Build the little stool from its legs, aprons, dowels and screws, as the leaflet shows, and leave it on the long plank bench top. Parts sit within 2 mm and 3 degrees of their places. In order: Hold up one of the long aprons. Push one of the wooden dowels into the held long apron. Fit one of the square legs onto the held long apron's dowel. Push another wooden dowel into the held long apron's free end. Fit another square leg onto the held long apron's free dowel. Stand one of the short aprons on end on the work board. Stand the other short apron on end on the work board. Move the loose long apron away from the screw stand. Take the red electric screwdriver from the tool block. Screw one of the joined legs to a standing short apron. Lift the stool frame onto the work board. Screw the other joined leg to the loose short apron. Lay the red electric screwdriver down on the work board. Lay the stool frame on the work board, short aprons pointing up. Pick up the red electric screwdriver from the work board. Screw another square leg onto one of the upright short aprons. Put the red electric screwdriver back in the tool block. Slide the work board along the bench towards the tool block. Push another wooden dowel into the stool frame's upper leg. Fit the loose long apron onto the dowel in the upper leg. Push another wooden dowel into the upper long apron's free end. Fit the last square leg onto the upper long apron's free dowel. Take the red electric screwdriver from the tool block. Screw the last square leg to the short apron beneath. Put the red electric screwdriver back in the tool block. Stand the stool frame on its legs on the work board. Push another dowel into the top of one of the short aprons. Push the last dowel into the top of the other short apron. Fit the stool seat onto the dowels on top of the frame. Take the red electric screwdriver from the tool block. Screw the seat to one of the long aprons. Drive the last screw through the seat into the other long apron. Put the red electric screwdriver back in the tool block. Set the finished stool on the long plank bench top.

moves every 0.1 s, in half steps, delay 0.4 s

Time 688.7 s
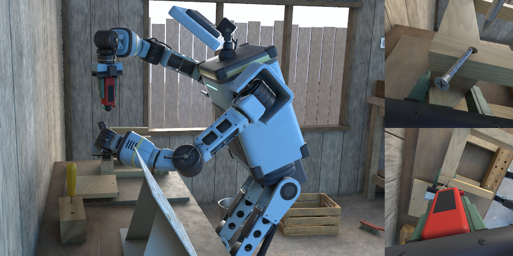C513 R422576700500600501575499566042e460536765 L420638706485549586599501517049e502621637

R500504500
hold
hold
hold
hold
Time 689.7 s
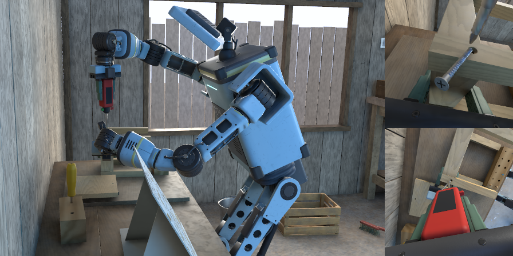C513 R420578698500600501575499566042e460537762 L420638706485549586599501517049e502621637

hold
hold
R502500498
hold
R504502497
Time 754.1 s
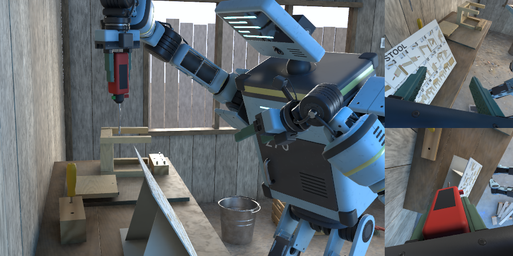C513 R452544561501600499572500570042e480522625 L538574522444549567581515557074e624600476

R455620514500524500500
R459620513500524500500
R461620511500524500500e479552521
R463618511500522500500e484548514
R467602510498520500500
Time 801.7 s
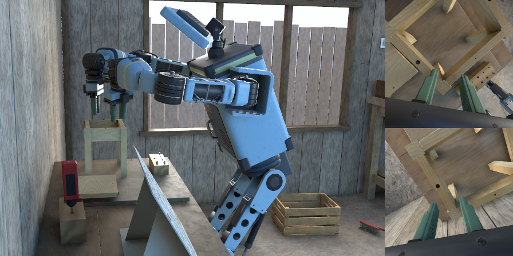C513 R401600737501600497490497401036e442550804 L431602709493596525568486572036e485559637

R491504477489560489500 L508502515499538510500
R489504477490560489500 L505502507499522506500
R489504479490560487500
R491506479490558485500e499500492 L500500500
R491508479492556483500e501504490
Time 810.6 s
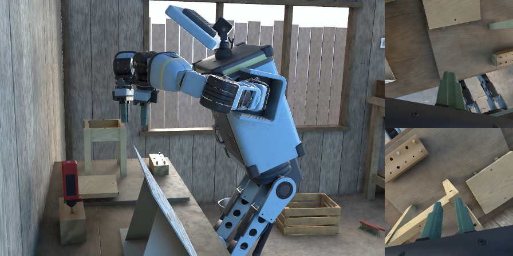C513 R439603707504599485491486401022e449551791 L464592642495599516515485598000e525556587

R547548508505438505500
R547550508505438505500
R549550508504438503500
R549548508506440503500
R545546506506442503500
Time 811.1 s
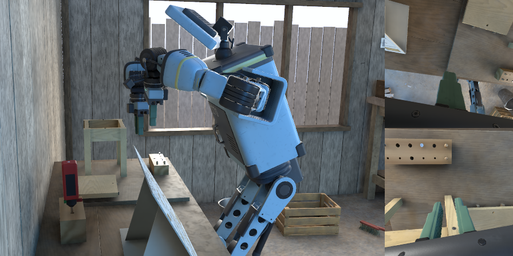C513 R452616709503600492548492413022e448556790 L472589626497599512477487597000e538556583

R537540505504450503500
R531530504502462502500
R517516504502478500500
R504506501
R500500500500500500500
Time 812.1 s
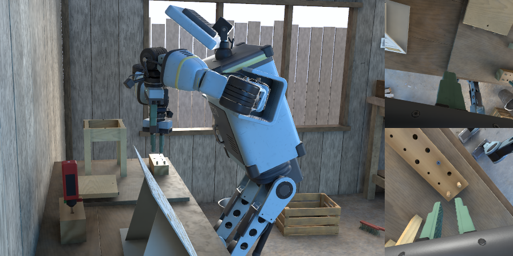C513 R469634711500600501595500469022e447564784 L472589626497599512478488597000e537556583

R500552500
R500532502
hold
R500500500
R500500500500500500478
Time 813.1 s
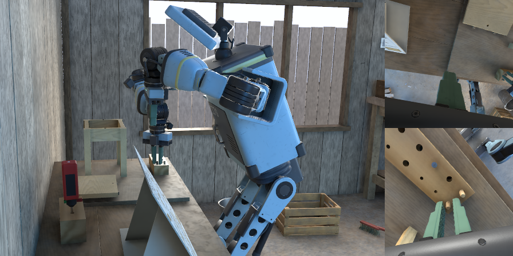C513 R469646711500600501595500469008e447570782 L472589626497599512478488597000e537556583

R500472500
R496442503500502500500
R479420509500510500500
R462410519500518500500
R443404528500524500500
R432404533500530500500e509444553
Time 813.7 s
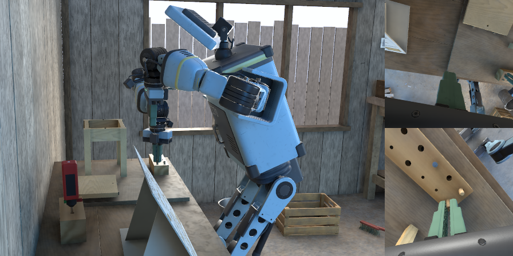C513 R469642711500600500595500469006e447569782 L472589626497599512478488597000e537556583

R426406534502534500500e512444545
R424406534502534502500
R420414537500534502500
R415424542500536500500
R403444547502536500500
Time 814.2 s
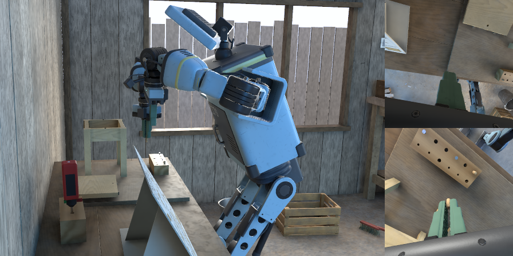C513 R456617718500600500586500450006e448556793 L472589627497599512478488597000e537556583

R394464550500536500500
R392488553500534500500
R394502552500532502500
R411508542502528502500
R434508531502520502500
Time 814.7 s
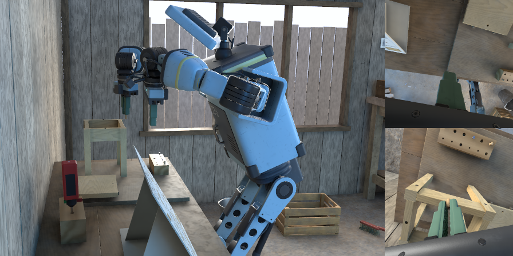C513 R432597729500600500565500424006e451547803 L472589627497599512478488597000e537556583

R464506517500510502500
hold
hold
hold
R500514498
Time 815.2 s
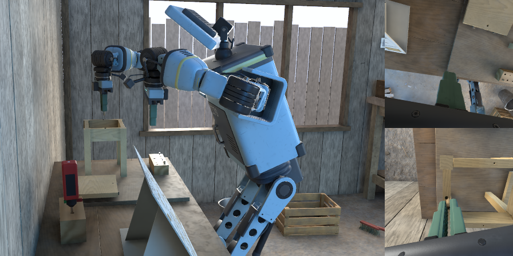C513 R409597741500600500545500411006e451549805 L472589626497599512478488597000e537556583

R500526498e500504502
R502526500
R504516499500500502500
R502516502
R500518500
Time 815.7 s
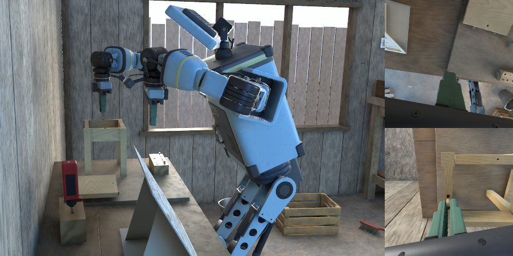C513 R409600741500600500545500410006e451550805 L472589626497599512478488597000e537556583

R500526500
R500532498
R500528500
hold
R502512500
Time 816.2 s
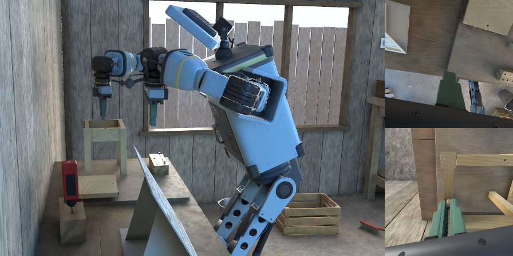C513 R409603741499600500544501410006e451551806 L472589627497599512478488597000e537556583

R502504500
R502502498
hold
hold
hold
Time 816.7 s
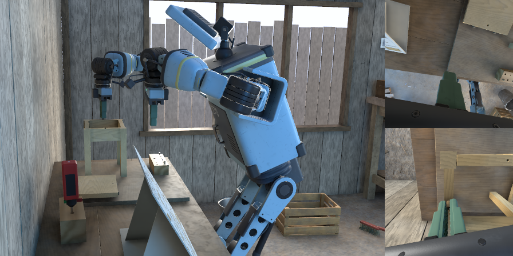C513 R409605741498600500544501410006e451552806 L472589627497599512478488597000e537556583

R500502498500500498510
hold
hold
hold
R500496502
R500482502
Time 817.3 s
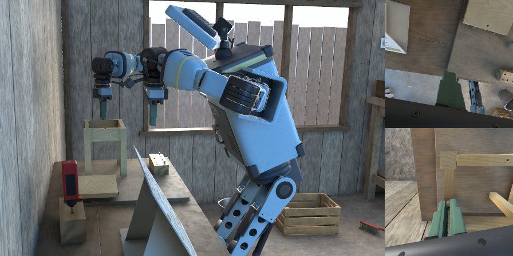C513 R409605741499600500544501410009e451552806 L472589627497599512478488597000e537556583

R500466500
R500474498500500498500
hold
R500502500
R500500500500500500484
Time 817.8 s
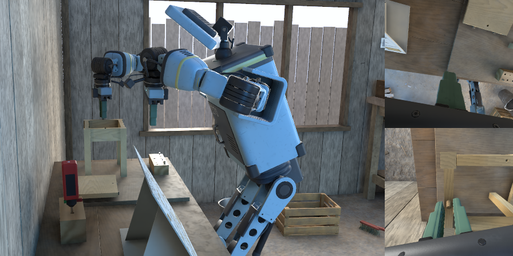C513 R409603741499600500544500410016e451551806 L472589627497599512478488597000e537556583

hold
hold
hold
R500502500
R500514500
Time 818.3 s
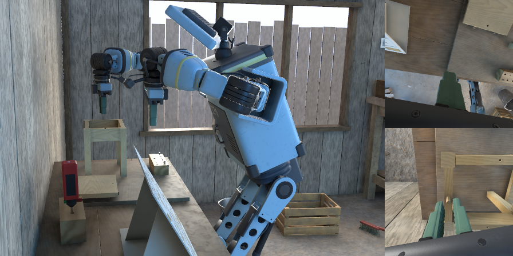C513 R409600741500600500544500410005e451550805 L472589627497599512478488597000e537556583

R500524500
R500530502
R500530502
R500542502
R500550502
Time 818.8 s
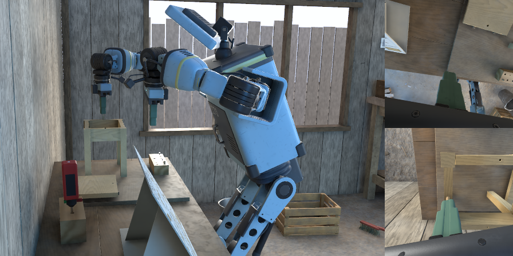C513 R409601741500600500544500410000e451550805 L472589626497599512478488597000e537556583

R500546502
R500540502
R500524502
R500510502
R500508502502500498500
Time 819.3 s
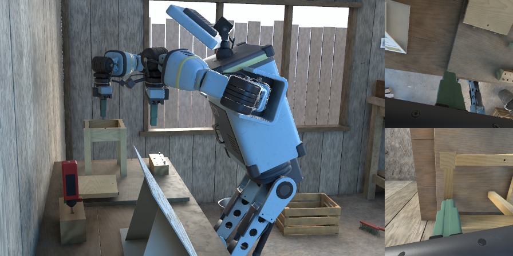C513 R409603741499600499544500410000e451552806 L472589627497599512478488597000e537556583

hold
hold
R500508500
R500504500
R504484499500498498500
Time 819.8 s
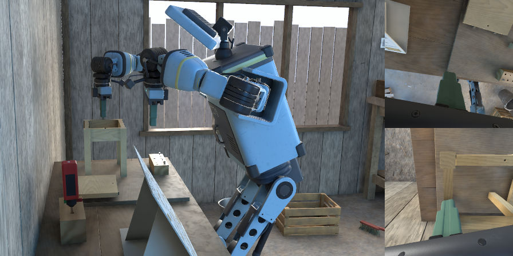C513 R409604741500600500544500410000e451552805 L472589626497599512478488597000e537556583

R510464497500492500522
R531462488500474500500
R554476479500456500500
R565488473500446500500e505486505
R569492471500442500500
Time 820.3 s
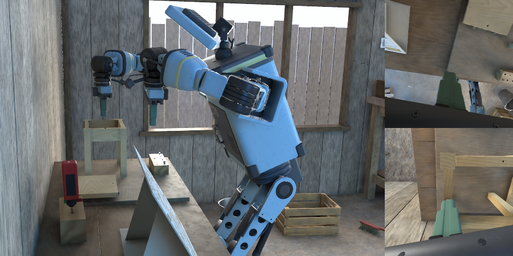C513 R409601741500600500546500411000e451551805 L472589626497599512478488597000e537556583

R573494470500440498500
R573496470500440498500
R571500472500440498500
R569506473500440498500
R565518473500440498500
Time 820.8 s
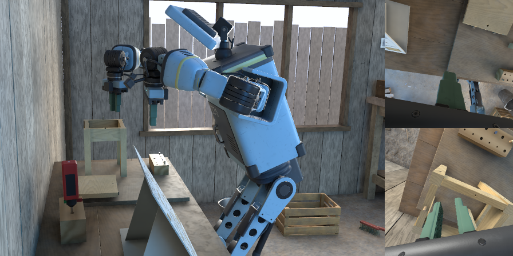C513 R425596734499600500579501439022e452547806 L472589626497599512478488597000e537556583

R561530474500440500500
R555540477500440500500e493514481
R551548477500440498500
R550554479500440498500
R552558479500440498500
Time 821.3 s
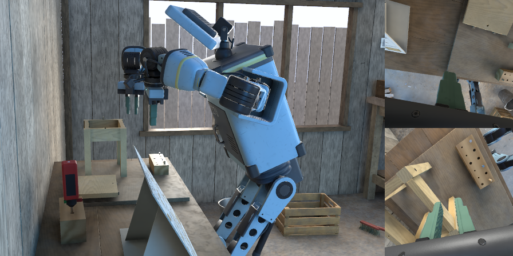C513 R443598727499600500600501491022e451548804 L472589626497599512478488597000e537556583

R552556479500440498500
R550556479500440498500
R550558479500440500500
R550558479498442500500e494528469
R550556479498442498500e496526466
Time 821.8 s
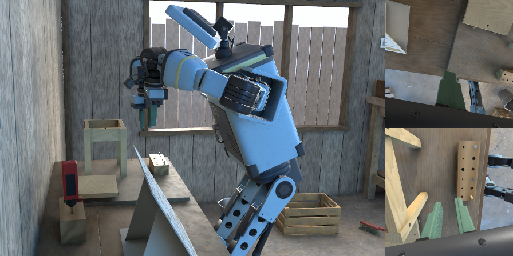C513 R457612721499600500589500546022e449555798 L472589627497599512478488597000e538556583

R548552482500444498500
R540542485500452500500
R531536488500464500500
R517518492500480500500
R506506497
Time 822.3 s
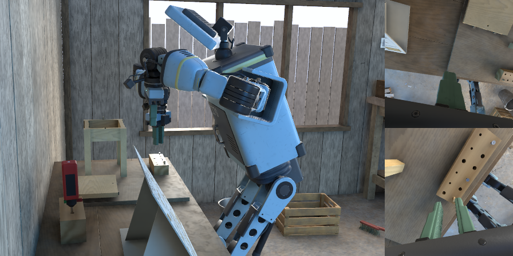C513 R471627715500600500551500586022e447563789 L472589626497599512478488597000e537556583

hold
hold
hold
hold
R498500502
hold
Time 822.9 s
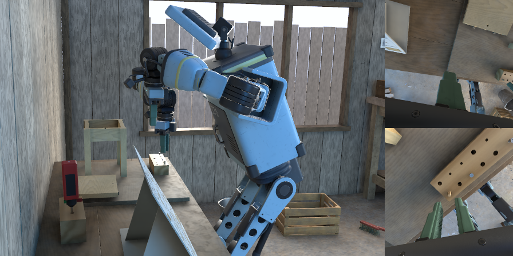C513 R476633713500600500530500595022e447567783 L472589626497599512478488597000e537556583

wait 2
R502518500
R502534500
R502542500498500498500
R502542500
R500540500
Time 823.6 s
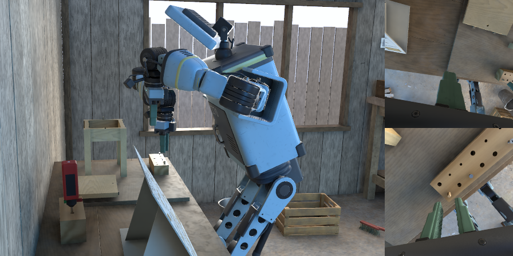C513 R476633713500600500531500595022e447567784 L472589626497599512478488597000e537556583

R500534500
R500520500
hold
R500500500
R500500500500500500478
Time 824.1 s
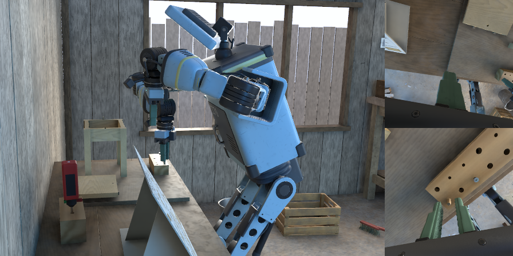C513 R476644713500600500531500595022e447574783 L472589627497599512478488597000e537556583

hold
hold
hold
hold
hold
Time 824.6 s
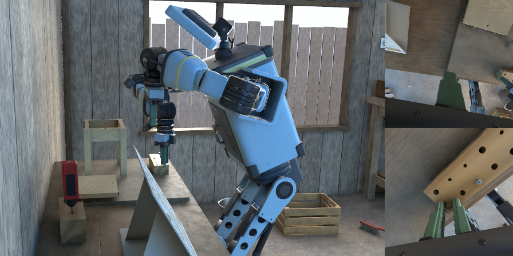C513 R476646713500600500531500595008e448576783 L472589626497599512478488597000e537556583

R500474500
R496448499500502502500
R483426496500508502500
R469414494500516500500e499444508
R452406488500524498500
R437404484500530500500
R431406483500534500500
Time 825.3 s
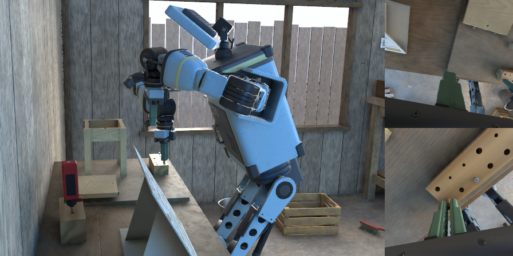C513 R476641713500600499531501595006e447573784 L472589626497599512478488597000e537556583

R431406481500534500500
R427410479500536500500
R420418478500536502500
R406438476500538502500
R398460473500538500500e505480465
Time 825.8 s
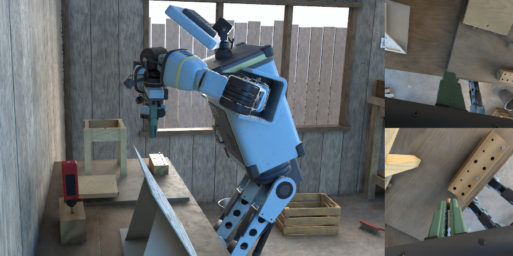C513 R463616710500600499552501585006e448558786 L472589626497599512478488597000e537556583

R391482472500536500500e504492455
R393500472500532502500e506500451
R410508476500526502500
R433508483498518502500
R464508491498510502500
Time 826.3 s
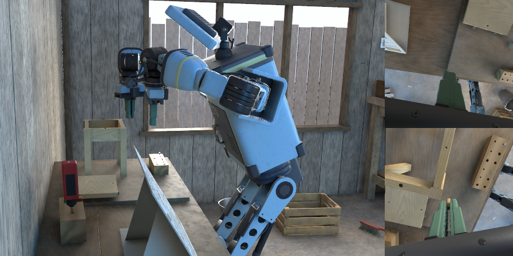C513 R440597704500600499578501562006e449550781 L472589627497599512478488597000e537556583

R488504498
R498502500500500502500
hold
hold
hold
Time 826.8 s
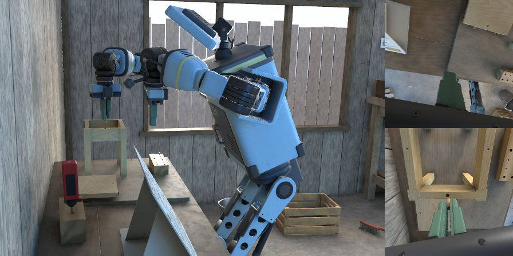C513 R419597699500600498589501545006e450551770 L472589626497599512478488597000e537556583

R502516498
R502528498502500498500
R500528500
R498518500
R500518502
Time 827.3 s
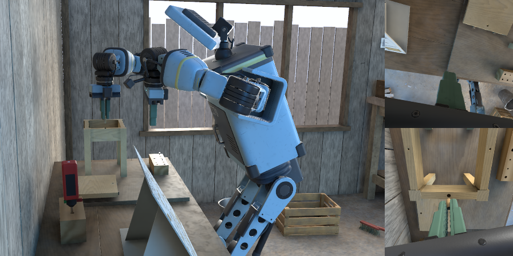C513 R419597698499600498589502545006e450551770 L472589626497599512478488597000e537556583

R500520500
R500524500
R500532500
R500528500
hold
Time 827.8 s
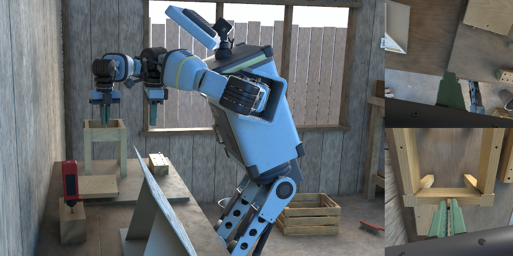C513 R419603698500600499590501545006e450554769 L472589626497599512478488597000e537556583

R500512500
R502504500
R502502500
hold
hold
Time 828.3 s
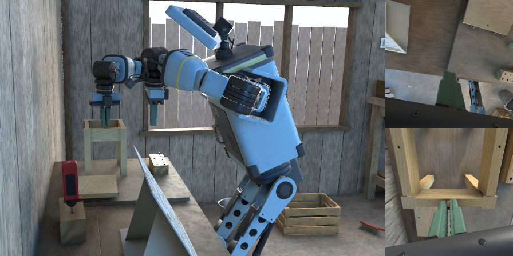C513 R419605698499600499590501545006e450555770 L472589627497599512478488597000e537556583

hold
R500502500500500500510
hold
hold
hold
R502496500
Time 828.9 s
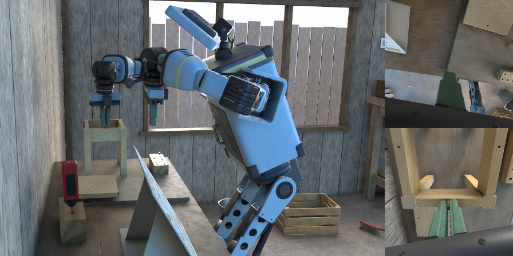C513 R419605698500600499590501545006e450555770 L472589626497599512478488597000e537556583

R500480500502500500500
R498466500
R500474500
R500492502
hold
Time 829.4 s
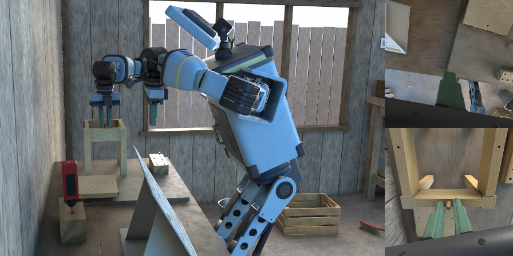C513 R419604699500600500590500545016e450554769 L472589627497599512478488597000e537556583

R498500500500500500484
hold
hold
hold
R500502500
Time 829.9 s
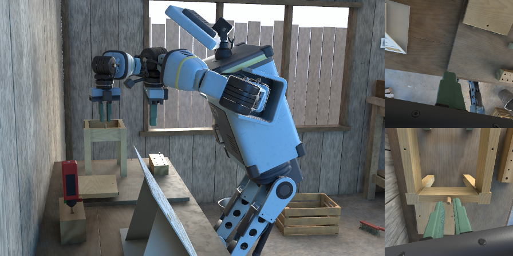C513 R419600699500600500590500545016e450552769 L472589627497599512478488597000e537556583

R500512500
R500524500
R500530500
R500532500
R500544500
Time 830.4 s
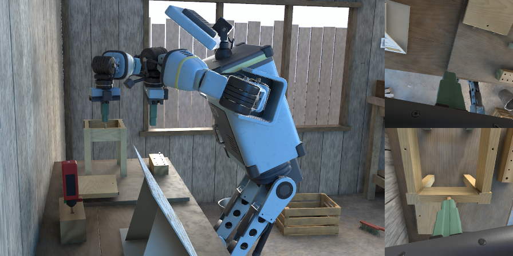C513 R419600699500600500590500545000e450552769 L472589626497599512478488597000e537556583

R500550500
R500546502
R500540502
R500524502
R500510502 L496500499
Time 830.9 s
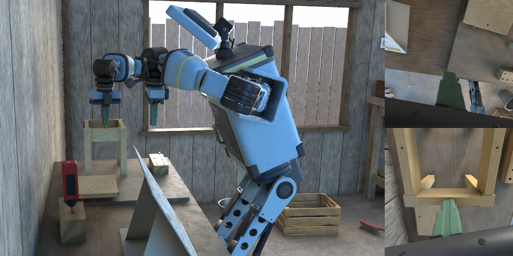C513 R419604698499600499589502545000e450554769 L472589627497599512478488597000e537556583

R500508500
hold
hold
hold
R500494500
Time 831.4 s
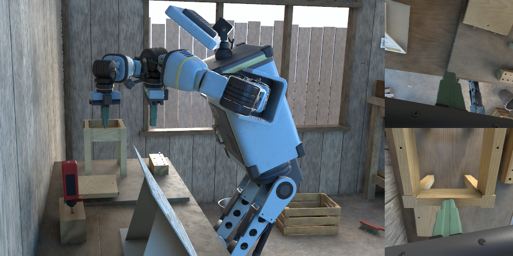C513 R419604698499600500589501545000e450554769 L472589626497599512478488597000e537556583

R500480500
R500468500
R500470502
R500482500
hold
hold
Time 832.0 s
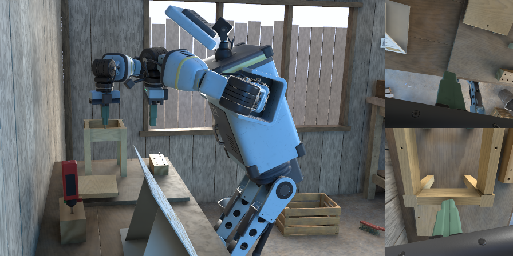C513 R419602698500600500590500545000e450553769 L472589626497599512478488597000e537556583

R500500500
hold
B500504500
B500511500
B499519500
B499526500
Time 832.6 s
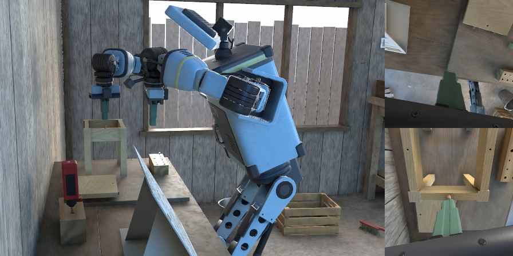C513 R419598699500600500590500545000e450551769 L472589626497599512478488597000e537556583

B499530500
B499532500
B499531500
B499529499
B499524499
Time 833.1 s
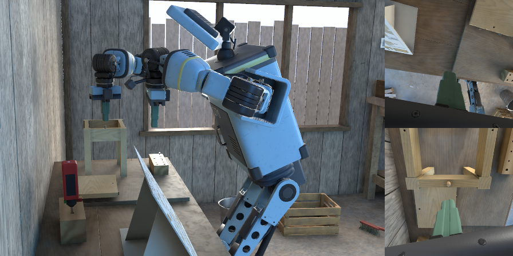C513 R421598690500600500590500545000e452551762 L474589618497599512478488597000e539556576

B499517500
B499509500
hold
hold
hold
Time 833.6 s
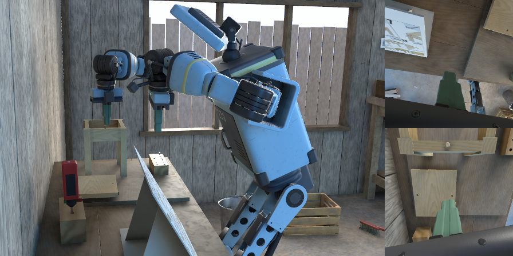C513 R425598674500600500590500544000e457551745 L478589602497599512478488597000e544556559

hold
hold
hold
hold
R494534487501500506500
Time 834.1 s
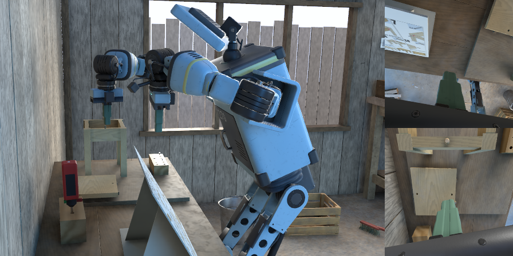C513 R425598675500600500590500544000e457551745 L478589602497599512478488597000e544556558

R490570471501500510500
R486598457504498514500
R482608454504500518500
R484616452504500518500
R484614454502498518500
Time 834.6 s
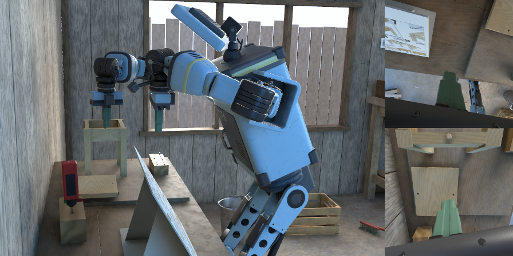C513 R424605671496600501589503545000e457555742 L478589602497599512478488597000e544556558

R484600458502498518500
R488578467502500514500
R493544481501500508500
hold
R498502500
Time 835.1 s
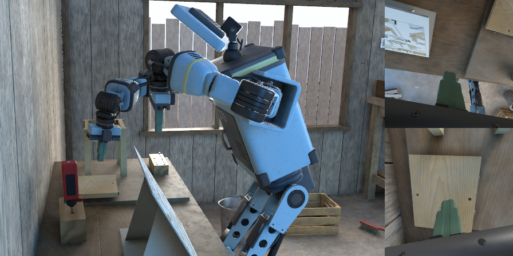C513 R420632660483598504588514546000e460567730 L478589602497599512478488597000e544556558

hold
R500504500
R498514498
R498528498
R498536498
